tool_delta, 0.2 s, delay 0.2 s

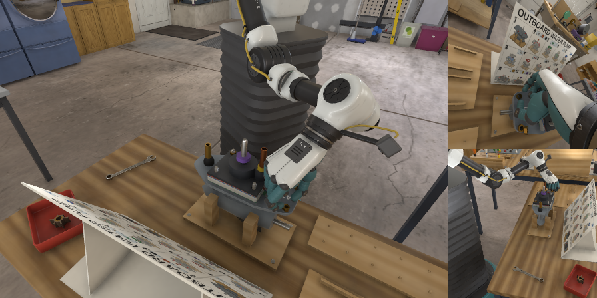R 126 383 322, -1 100 0, -86 0 -50, 10, tips 17 29 107, 17 65 108, 7 43 74, -10 40 66, -21 39 59. Base. Camera 562, 1 61 79, 100 -1 0

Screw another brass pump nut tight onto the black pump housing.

R500501508500500505500t500500500i500500500m500500499l500500500 B500500500
